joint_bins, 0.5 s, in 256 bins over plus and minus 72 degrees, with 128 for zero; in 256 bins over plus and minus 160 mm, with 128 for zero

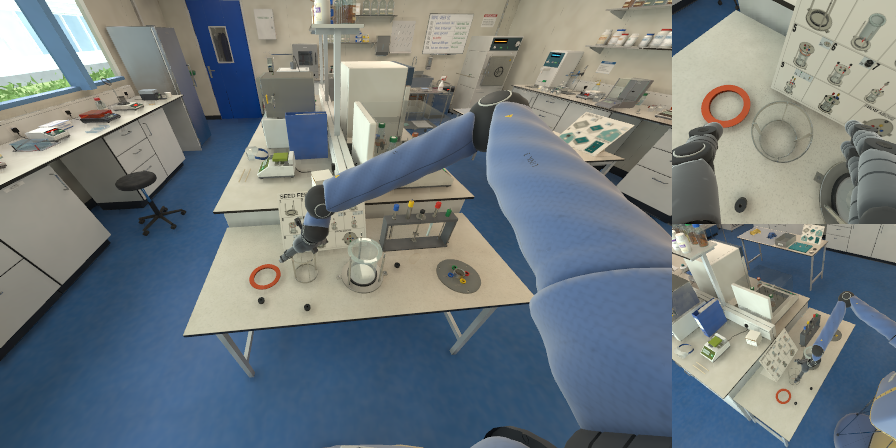R joints 100 22 -119 115 -50 -34 -122, 767 42 990, 53 20 -83, 45 -89 7, 152, tips 0 -92 176, 15 91 178, -15 90 178. Torso joints 812. Base. Camera 143 -13 1637, 76 -9 -65, -12 -99 0

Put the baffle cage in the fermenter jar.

128 128 128 128 128 128 128 255 128 128 128 128 128 128 128 128 128 128 128 128 128
